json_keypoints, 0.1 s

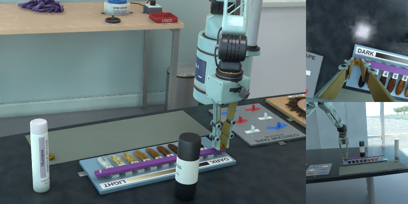R 422 834 59, 0 0 -100, 97 23 0, 26. Camera 1170 2195 839, -31 -87 -39, -95 32 5
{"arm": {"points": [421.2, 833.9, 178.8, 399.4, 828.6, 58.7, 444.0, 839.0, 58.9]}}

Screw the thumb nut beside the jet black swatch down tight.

{"arm": {"points": [421.6, 834.2, 177.8, 403.0, 836.5, 57.8, 440.9, 831.3, 57.9]}}
